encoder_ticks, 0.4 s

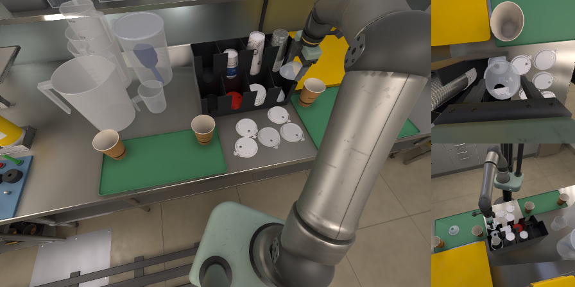R joints -7 35 2 75 2 63 65, 657 97 207, 11 6 -99, -84 -53 -12, 77. Torso joints 497. Base. Head 20 60. Camera -6 173 672, 47 17 -87, 35 -94 0
1971,2446,2069,2904,2069,2769,2793,77,497,0,0,2048,2279,2734

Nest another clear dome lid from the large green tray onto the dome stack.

1950,2514,2068,2824,2066,2779,2813,74,497,0,0,2048,2280,2734
